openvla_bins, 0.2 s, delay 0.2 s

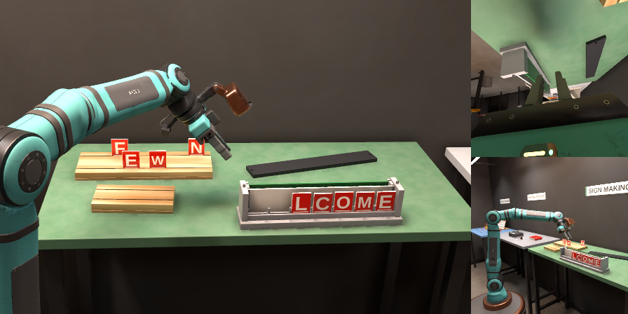R -25 -13 1609, 60 69 40, -10 -43 90, 24. Base. Camera 826, 3 -90 -43

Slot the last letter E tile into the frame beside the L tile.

95 120 143 128 128 128 55 128 128 128
